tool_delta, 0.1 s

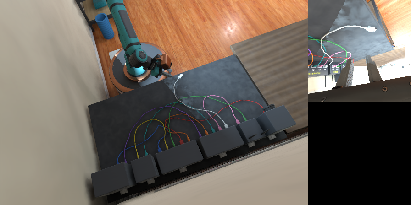R -10 1009 613, 77 64 -8, 10 1 99, 28. Camera 1133, -10 92 38, 99 11 0

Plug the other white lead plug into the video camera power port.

R513519480492501495500
